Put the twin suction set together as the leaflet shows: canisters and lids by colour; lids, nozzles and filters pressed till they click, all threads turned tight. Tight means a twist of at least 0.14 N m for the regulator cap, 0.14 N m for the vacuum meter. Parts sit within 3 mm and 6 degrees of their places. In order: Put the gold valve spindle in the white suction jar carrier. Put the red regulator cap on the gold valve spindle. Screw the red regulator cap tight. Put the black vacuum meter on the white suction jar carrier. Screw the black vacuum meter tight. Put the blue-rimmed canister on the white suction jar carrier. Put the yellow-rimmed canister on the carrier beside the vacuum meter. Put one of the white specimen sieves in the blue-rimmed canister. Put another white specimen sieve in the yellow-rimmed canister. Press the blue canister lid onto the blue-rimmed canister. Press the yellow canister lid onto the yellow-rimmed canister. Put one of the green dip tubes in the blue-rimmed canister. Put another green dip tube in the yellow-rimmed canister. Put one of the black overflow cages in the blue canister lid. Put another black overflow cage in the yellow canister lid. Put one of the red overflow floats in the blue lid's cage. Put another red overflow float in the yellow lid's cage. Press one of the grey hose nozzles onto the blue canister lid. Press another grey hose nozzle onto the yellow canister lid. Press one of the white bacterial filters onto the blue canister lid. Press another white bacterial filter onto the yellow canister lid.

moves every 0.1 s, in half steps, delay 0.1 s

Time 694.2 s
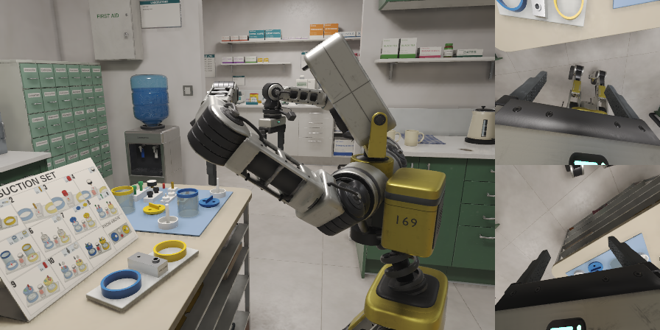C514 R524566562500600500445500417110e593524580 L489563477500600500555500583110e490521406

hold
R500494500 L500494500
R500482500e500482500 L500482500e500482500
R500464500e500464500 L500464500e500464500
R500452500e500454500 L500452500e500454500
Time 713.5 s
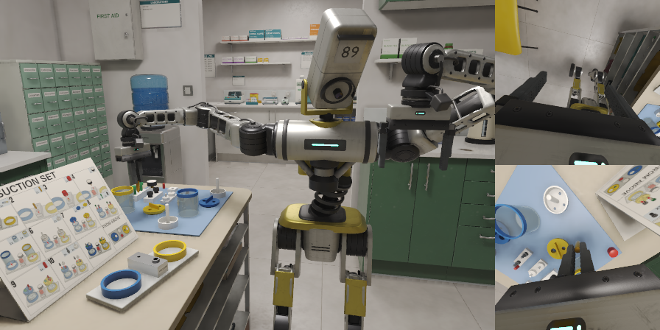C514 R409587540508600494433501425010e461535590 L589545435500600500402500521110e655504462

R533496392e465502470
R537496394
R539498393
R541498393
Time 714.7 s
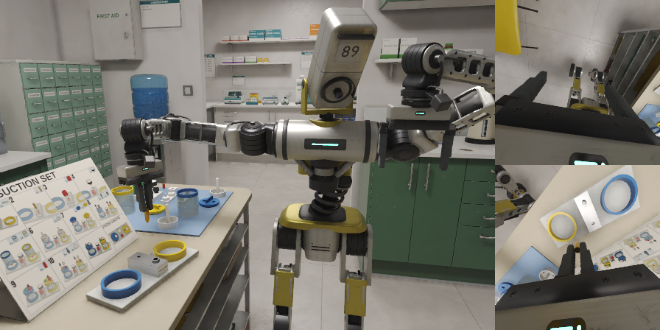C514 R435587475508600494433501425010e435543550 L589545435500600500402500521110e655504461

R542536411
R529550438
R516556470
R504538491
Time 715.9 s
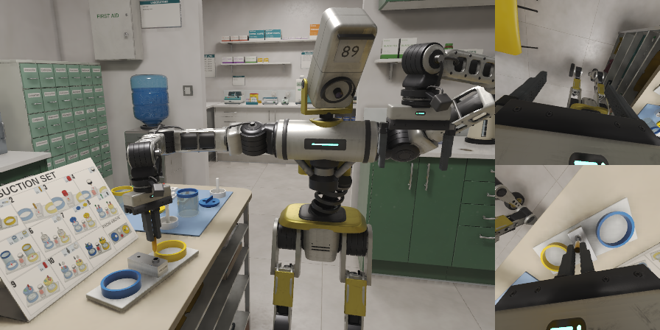C514 R442598462508599494433500425010e433549537 L589545435500600500402500521110e655504461

R499524502
R500524500501500498500
R500516500
R500514500
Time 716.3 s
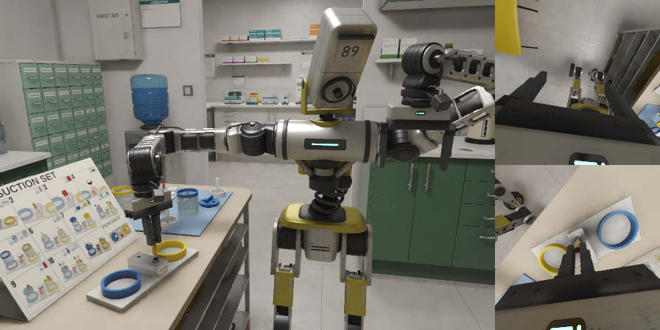C514 R442602462508599494433501426010e433549537 L589545435500600500402500521110e655504461

R500512500
R500508500
hold
hold
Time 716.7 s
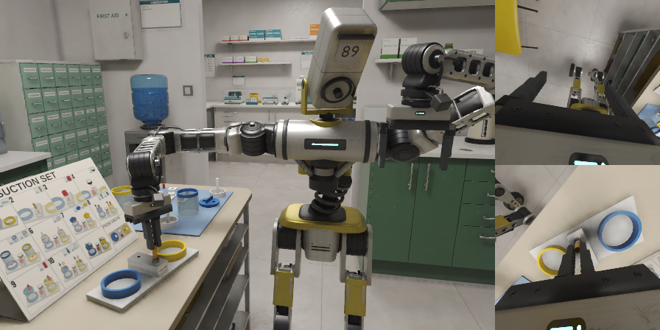C514 R442604462508599494433501426010e433549537 L589545435500600500402500521110e655504461

hold
R500512500
R500524500
R500532500
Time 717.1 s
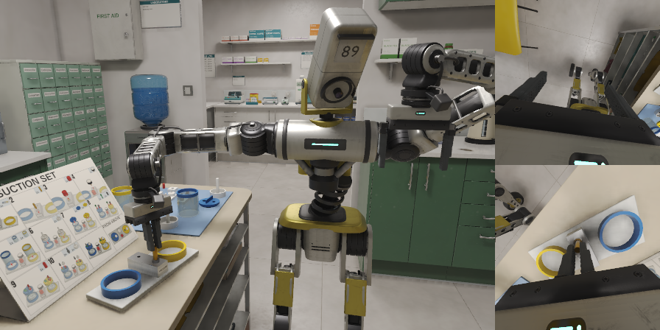C514 R442607462509599494433501425010e433549537 L589545435500600500402500521110e655504461

R500530500
R500522500
R500512500
hold
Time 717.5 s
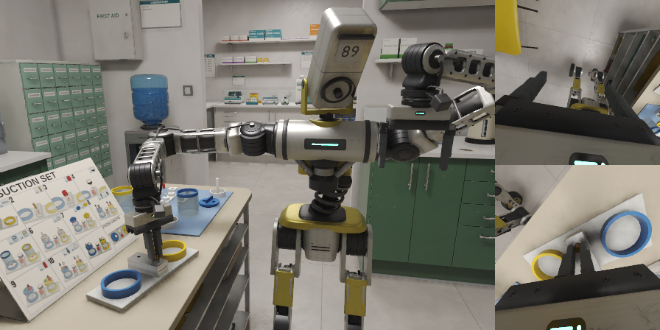C514 R442611462509599494433501425010e433550537 L589545435500600500402500521110e655504461

hold
R500500500500500500513
hold
hold
hold
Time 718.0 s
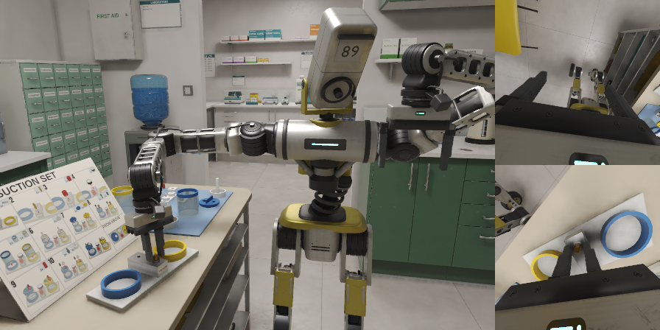C514 R442612462508599494433501425023e433550537 L589545435500600500402500521110e655504461

R499498502
R499486502
R499468502
R497438507500504500500
R491412520502506501528
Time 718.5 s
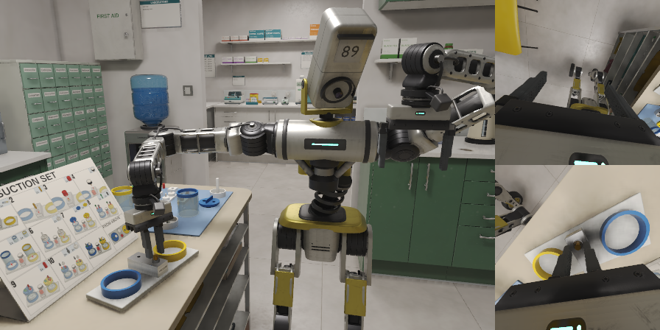C514 R442607462509599494433501426023e433549538 L589545435500600500402500521110e655504461

R480408542502512501500
R470420563502518501500
R462438581501524503500
R458454591501526503500e523470584
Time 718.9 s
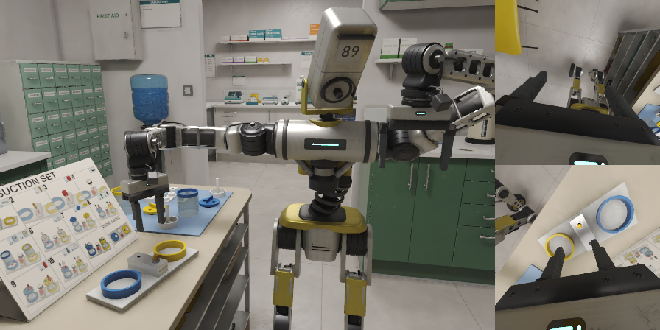C514 R436587475506600493424501435051e435543550 L589545435500600500402500521110e655504461

R455468596502528501500e530476587
R453478600504528500500
R451482601504528502500
R449482600504530502500
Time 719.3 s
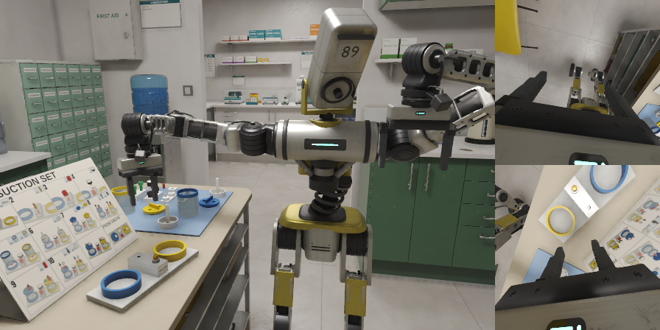C514 R427582493504600494413501450051e443537568 L589545435500600500402500521110e655504462

R448480597504530502500
R446480596504530502500
R442482594504530502500e535492543
R437482592504530502500e526496530
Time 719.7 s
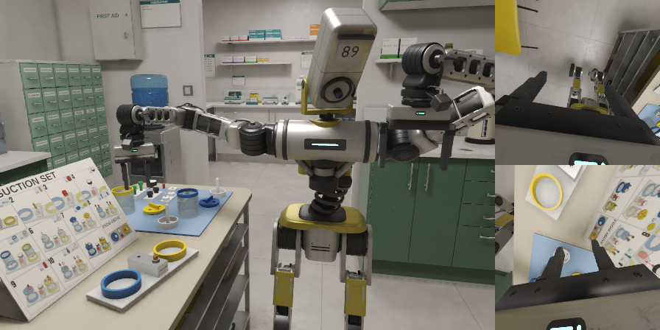C514 R414577517502600495404500473051e451534580 L589545435500600500402500521110e655504461

R432482589504530502500
R427482585504530500500
R420482575504530500500
R412482565504528502500
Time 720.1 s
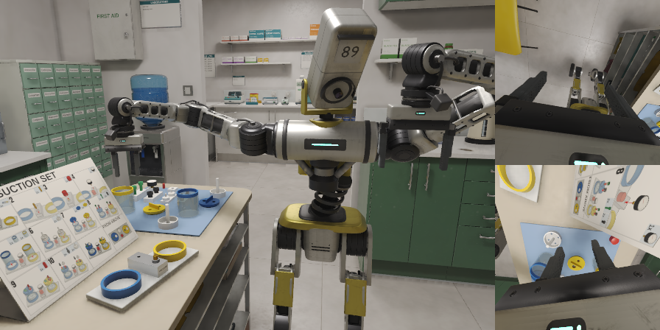C514 R401574533501600497400501493051e453532581 L589545435500600500402500521110e655504462

R401490551504526502500
R399504537504524502500
R411540525504522502500
R427572519502518501500
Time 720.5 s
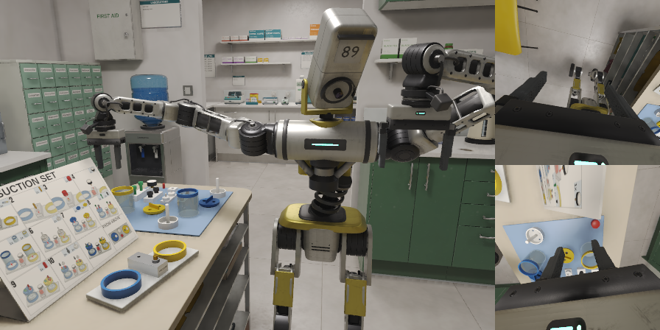C514 R381573543501600499401501512051e445532570 L589545435500600500402500521110e655504462

R446596512502512501500
R463606505502508501500e480540471
R478610501
R487608500501502503500
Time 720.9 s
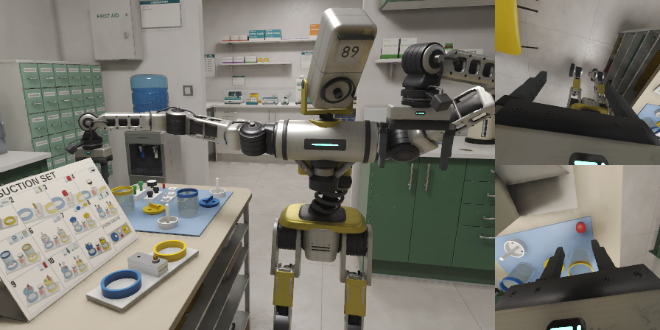C514 R371594546501600499402501520051e440540563 L589545435500600500402500521110e655504462

R493594501
R498572499
R500540500
R500514500
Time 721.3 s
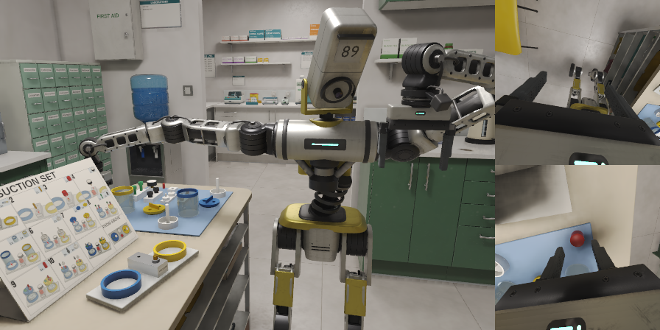C514 R370612546500600500402500521051e439543561 L589545435500600500402500521110e655504461

hold
hold
hold
R500516500
R501534498
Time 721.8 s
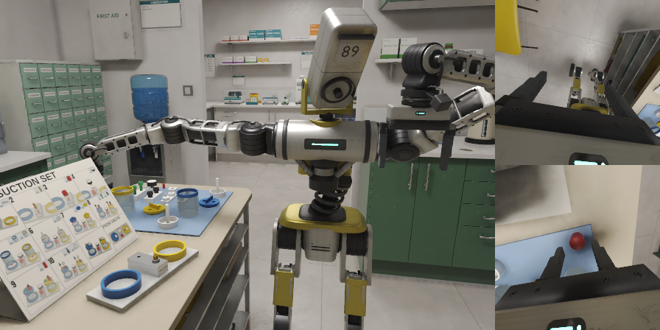C514 R370613546500600500402500521051e438543561 L589545435500600500402500521110e655504461

R499540497
R500534500
R500520500
hold
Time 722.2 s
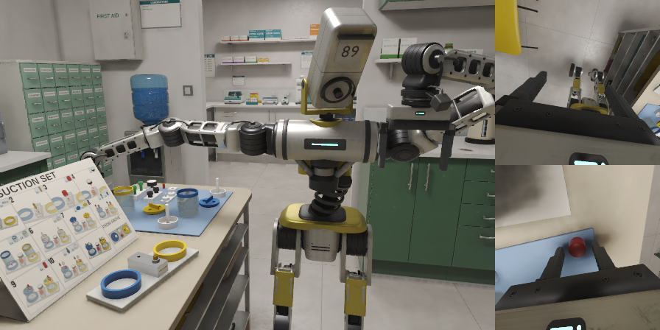C514 R370621546500600500402500521051e438545558 L589545435500600500402500521110e655504461

hold
R500500500500500500460
R502502501500500500460
R500500500500500500460
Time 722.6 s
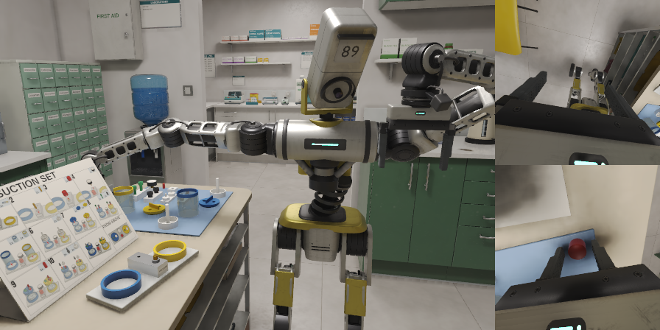C514 R370621546500600500402500521033e438545558 L589545435500600500402500521110e655504461

R499500502500500500490
R500500500500500500490
R500500500500500500490
hold
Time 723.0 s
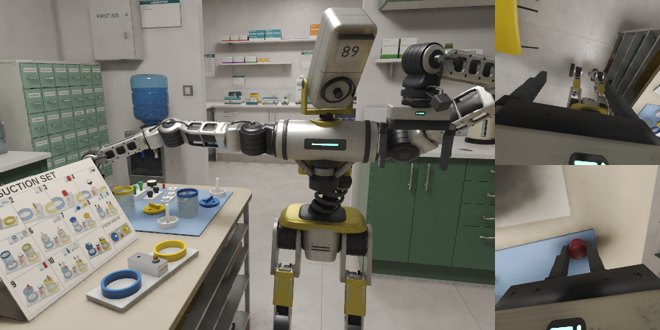C514 R370621546500600500402500521031e438545558 L589545435500600500402500521110e655504461

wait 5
R500488500
R500472500
R502442501
R503414499
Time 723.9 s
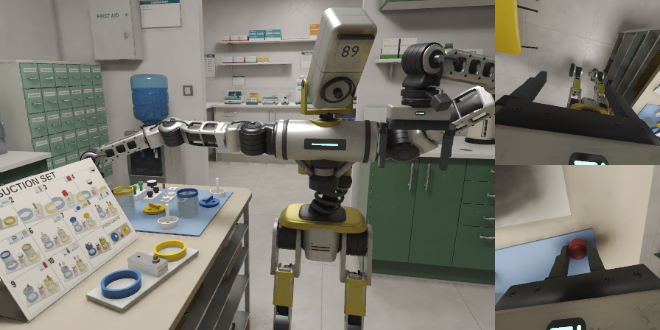C514 R370615546500600500402500521031e438543560 L589545435500600500402500521110e655504461

R504396500500496500500e512484526
R508392497500494500500e510482520
R512392497500492500500
R519392498501490498500
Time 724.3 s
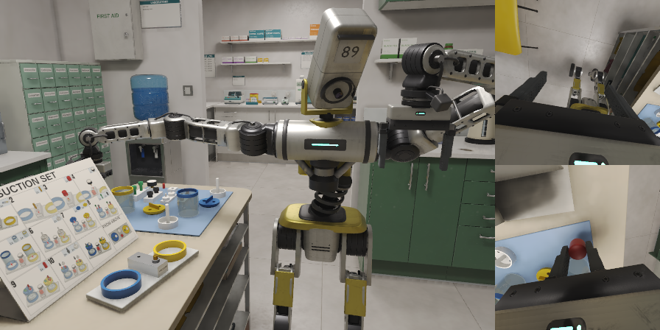C514 R371595545500600500402500518031e441538565 L589545435500600500402500521110e655504462

R528394493501484498500
R536398488500476500500
R555412486500464500500
R573430481500452500500e537456544
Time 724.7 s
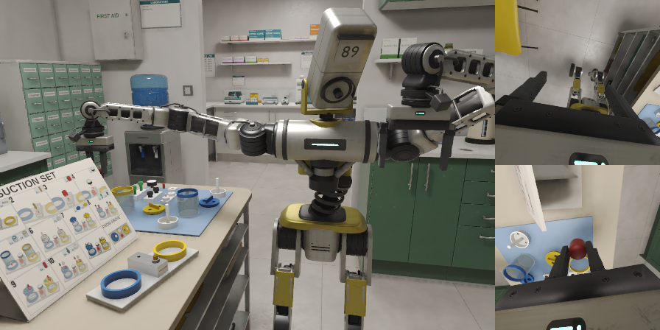C514 R377573544499600500400499504031e445532570 L589545435500600500402500521110e655504462

R589464471499442497500e547458551
R598498460499432497500
R595522448499426497500
R586530434499422497500
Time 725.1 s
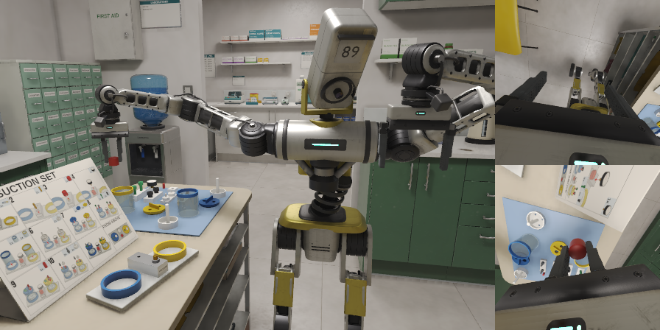C514 R398568536499600500411499454031e454527580 L589545435500600500402500521110e655504462

R576532423499420497500
R570532416499418497500
R564532411499420497500
R559530408501420498500e465524466
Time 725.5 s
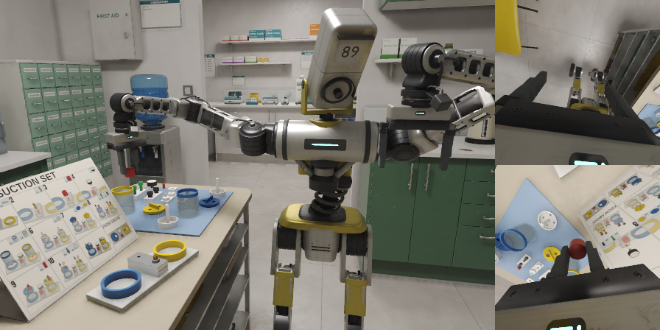C514 R412573521499600500446500416031e452529579 L589545435500600500402500521110e655504462

R557530407501420498500e460526454
R553530406498422499500e458528447
R551530405498422499500
R550528404500422500500
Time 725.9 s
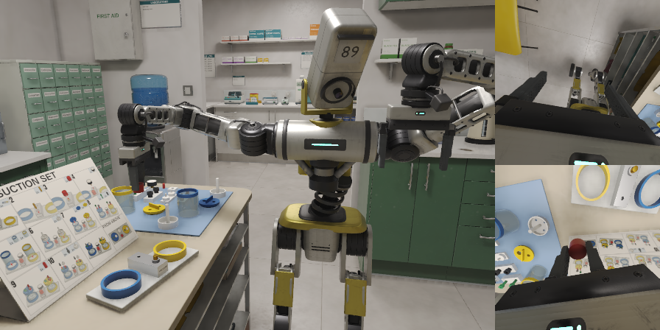C514 R423580501500600500501500400031e443535568 L589545435500600500402500521110e655504462

R547530405500424500500
R547530405500424500500
R545532404498424499500
R544536406498426499500
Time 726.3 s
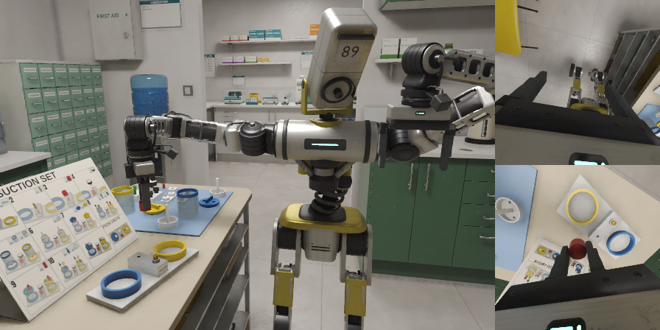C514 R433586480500600500556500417031e435543549 L589545435500600500402500521110e655504462

R540550415500434500500
R532564427500442500500
R520570452498462499500
R510564478497482501500
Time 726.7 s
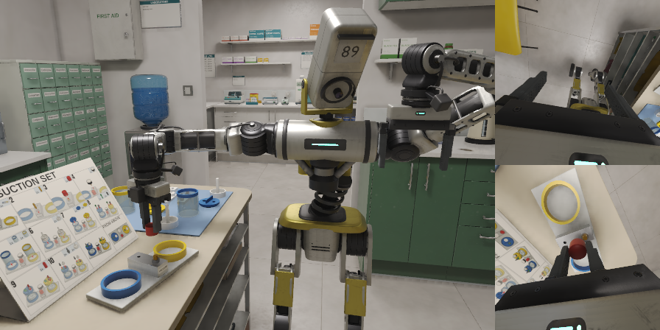C514 R441599463500600501588500452031e433551534 L589545435500600500402500521110e655504462

R503538495
hold
R500500500
R500500500
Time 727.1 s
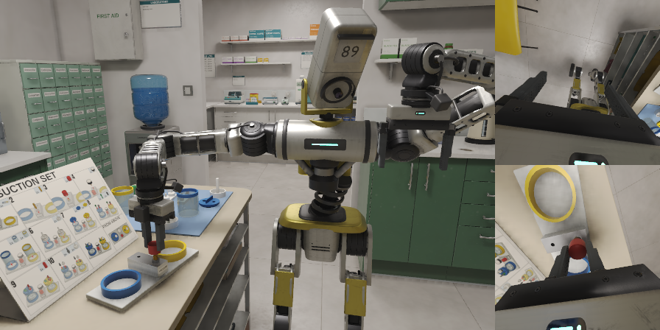C514 R442604462500600499589500454031e433552534 L589545435500600500402500521110e655504462

hold
R500504500
R502508501
R502512501
R500512500
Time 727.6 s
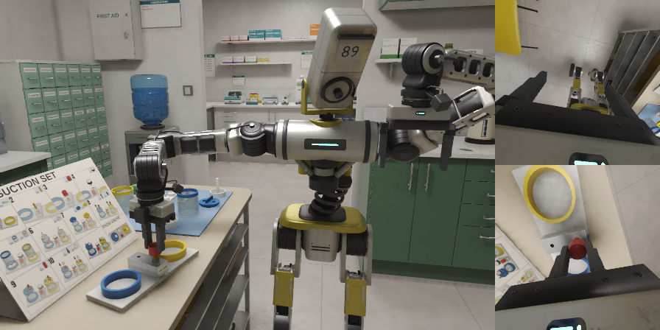C514 R442606462500600500589500454031e433552534 L589545435500600500402500521110e655504461

R500516500
R500520500
R500522500
R500520500501506498500
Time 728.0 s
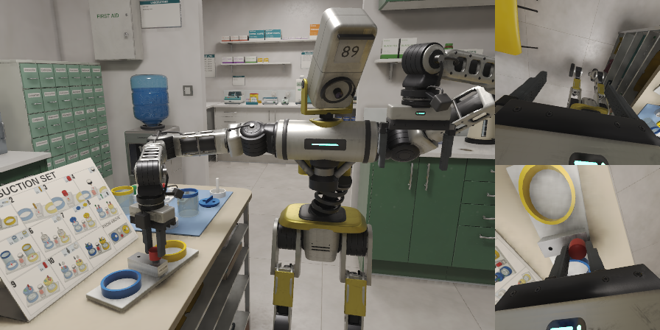C514 R442610462500600500589500454031e433553534 L589545435500600500402500521110e655504461

R500512500501542498500
R500508500500582500500
R500508500500602500500
R500508500500606500500
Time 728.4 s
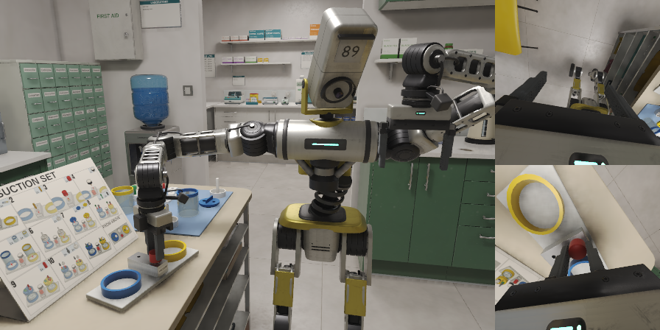C514 R442610462500600500549500413031e433553533 L590545435500600500402500521110e655504461

R498508499500606500500
R498508499500606500500
R498508499500606500500
R499508502500608500500
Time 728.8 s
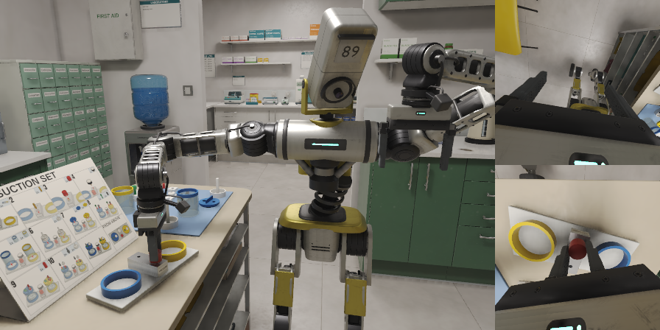C514 R442610462500600500475500403031e433554533 L590545435500600500402500521110e655504461

R499508502500608500500
R499508502500606500500
R499508502500606500500
R499508502500606500500
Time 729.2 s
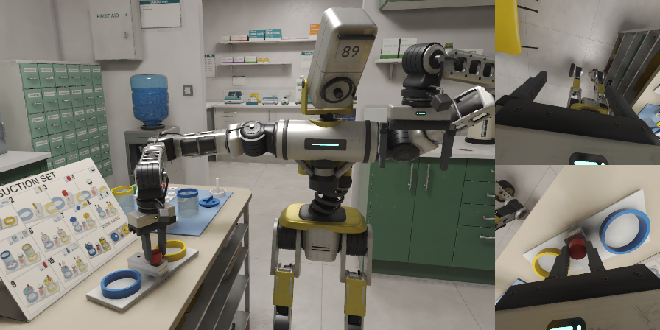C514 R442610462500600500414500449031e433554533 L590545435500600500402500521110e655504461

R499506502500606500500
R499506502500606500500e499496502
R501506503500608500500
R501506503500608500500
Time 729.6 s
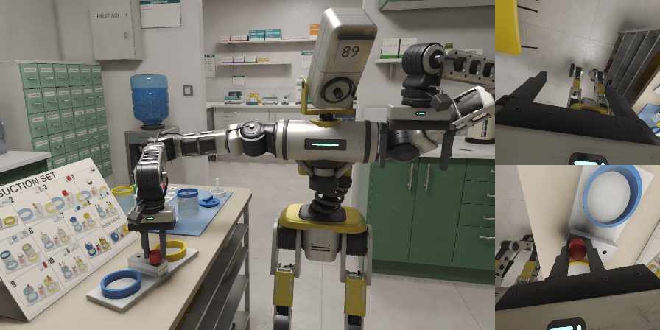C514 R442611462500600500401500514031e433554533 L590545435500600500402500521110e655504462

R501506503500606500500
R501506503500606500500
R501506503501606498500
R501506503501606498500
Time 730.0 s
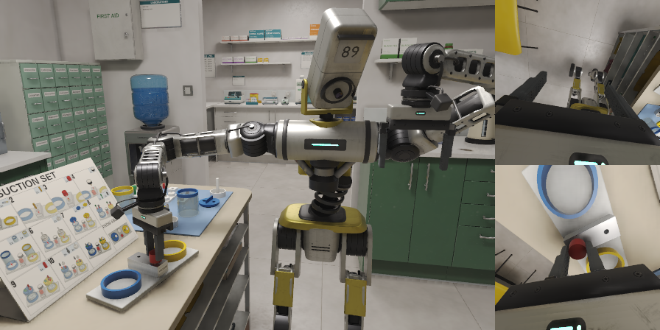C514 R442611462500600500446500584031e433554534 L590545435500600500402500521110e655504462

R502506501501606498500
R502506501501606498500
R502506501501606498500
R502506501500606500500
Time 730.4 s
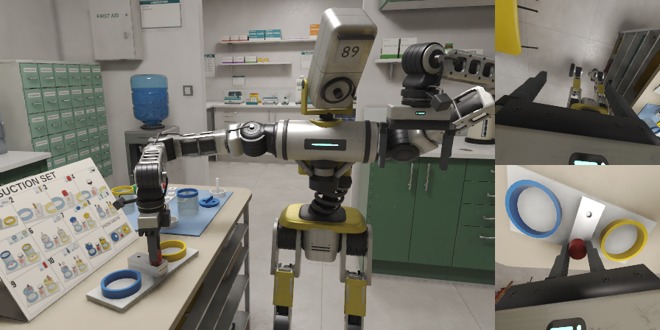C514 R442611462500600500520500598031e433554533 L590545435500600500402500521110e655504462

R502506501500606500500
R502506501501606498500e499494497
R502506501501608498500
R503506499500600500500
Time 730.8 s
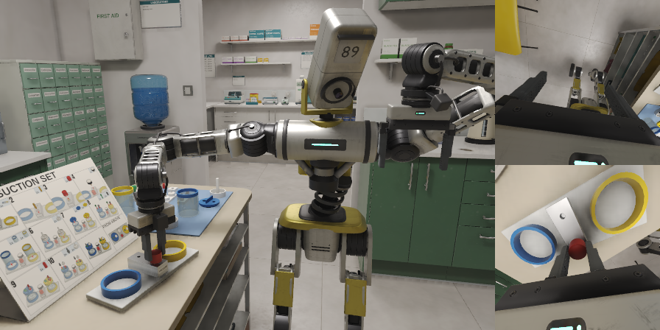C514 R442611462500600500577500563031e433553533 L590545435500600500402500521110e655504462

R503506499500564500500
hold
hold
hold
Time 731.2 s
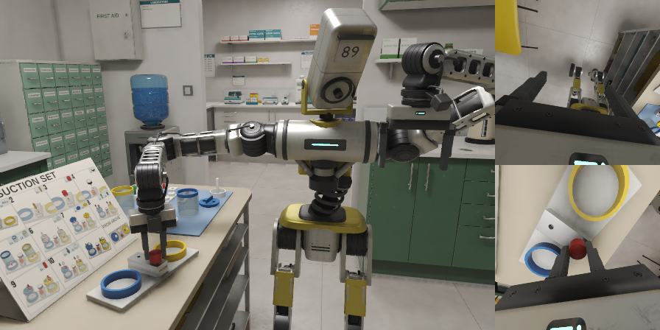C514 R442611462500600500592500540031e433554533 L589545435500600500402500521110e655504462

R500500500
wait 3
R500500500500500500513
hold
hold
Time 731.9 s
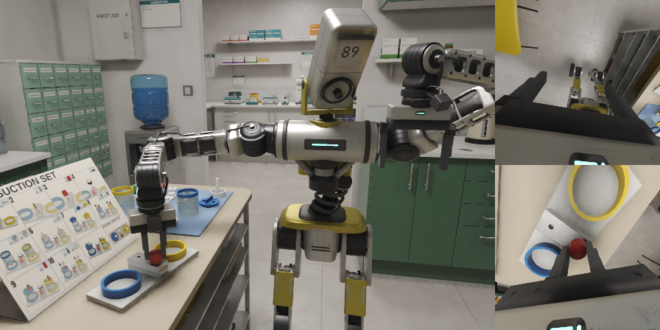C514 R442611462500600500592500540044e433553533 L589545435500600500402500521110e655504462

hold
R501502498500484500500
R501504498500444500500
R501504498500410500500
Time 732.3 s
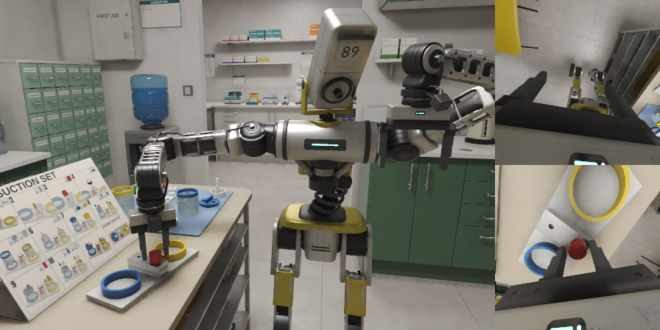C514 R442611462500600500583500555044e433554533 L589545435500600500402500521110e655504462

R500502500500396500500
R500500500500394500500
R500500500500394500500
R500500500500394500500
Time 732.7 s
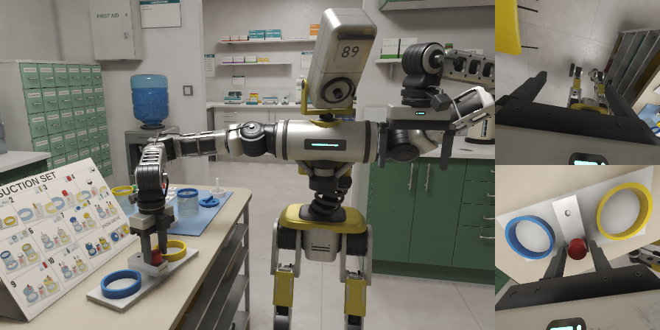C514 R442611462500600500531500595044e433554533 L589545435500600500402500521110e655504462

R500500500500394500500
R500500500500394500500
R500500500500394500500
R500500500500394500500
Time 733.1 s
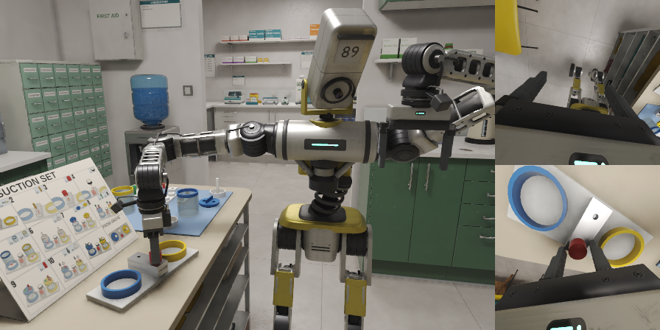C514 R442611462500600500455500589044e433554533 L589545435500600500402500521110e655504462

R500502500500394500500
R500502500500394500500
R500500500500394500500
R500498500500394500500
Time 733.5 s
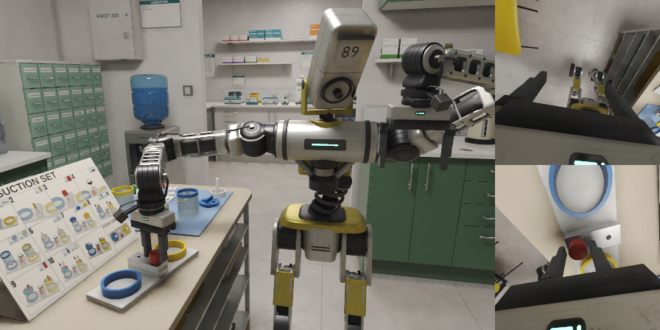C514 R442612462500600500405500532044e433554533 L589545435500600500402500521110e655504462

R500500500500394500500
R500500500500394500500
R498500499500394500500
R500500500500394500500
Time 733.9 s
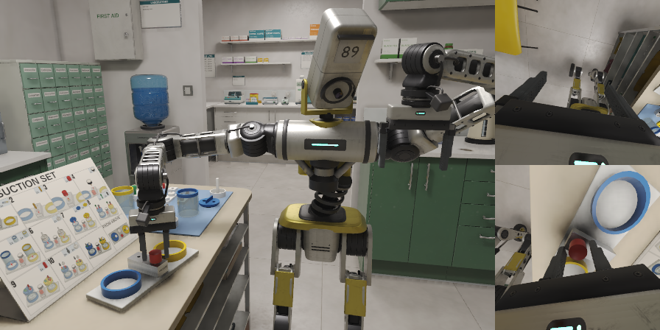C514 R442611462500600500415500447044e433554533 L589545435500600500402500521110e655504462

R500500500500394500500e499492497
R500500500500394500500
R500500500500394500500
R500500500500394500500
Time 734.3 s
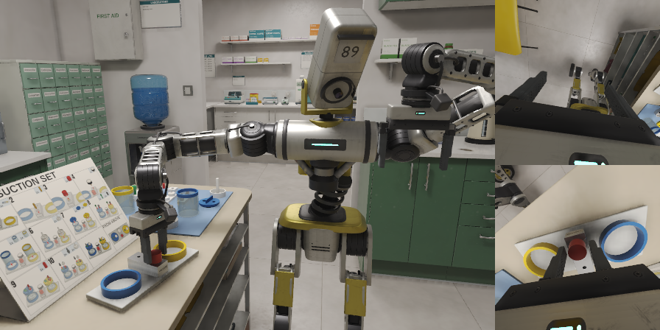C514 R442611462500600500467500405044e433553533 L589545435500600500402500521110e655504462

R500500500500394500500
R500500500500394500500
R500500500500394500500
R500500500500394500500
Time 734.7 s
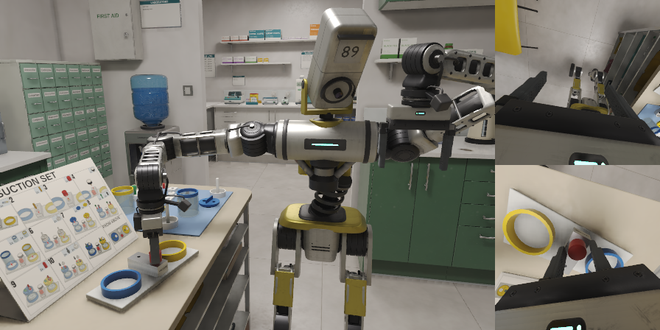C514 R442611462500600499552500415044e433553533 L589545435500600500402500521110e655504462

R500500500502394501500
R500500500502394501500
R500500500500394500500
R499500502500410500500
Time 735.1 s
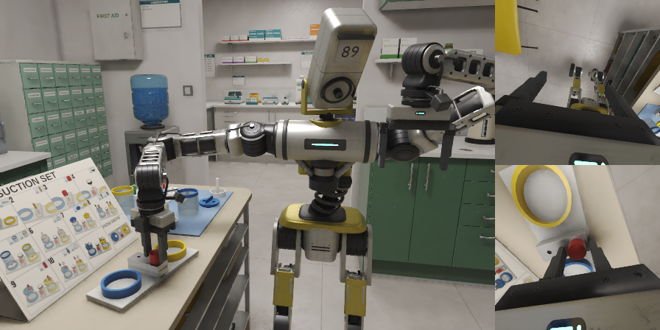C514 R442611462500600500594500466044e433554533 L589545435500600500402500521110e655504462

R499500502500450500500
R500500500500484500500
hold
R500500500500500500460
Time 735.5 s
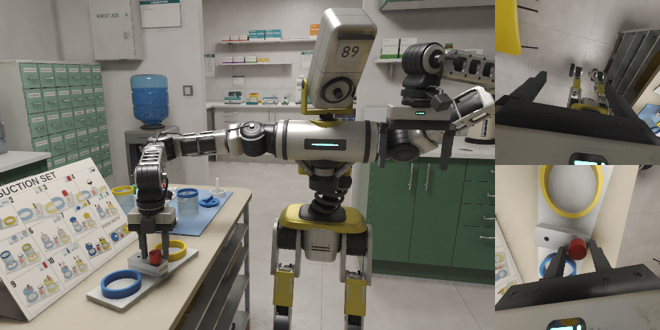C514 R442611462500600500600500498044e433553533 L589545435500600500402500521110e655504462

R500500500500500500460
R500500500500500500467
hold
R500500500500516500500
